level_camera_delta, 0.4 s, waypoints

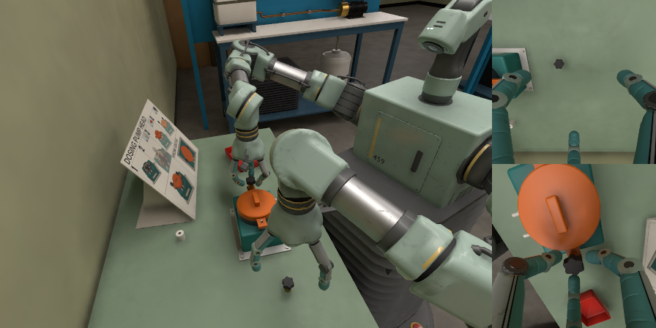R -22 520 612, 0 100 1, -81 0 58, 37, tips 0 -27 147, 23 13 146, -23 14 147. L 58 460 304, 0 100 0, 66 0 -75, 125, tips 0 71 147, 61 -35 147, -61 -35 147. Base. Camera 669, -4 60 80, 100 7 0

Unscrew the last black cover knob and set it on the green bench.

R500501500499630500501t500500500i500500500m500500500 L500500500500500500501t500500500i500500500m500500500 B500500500
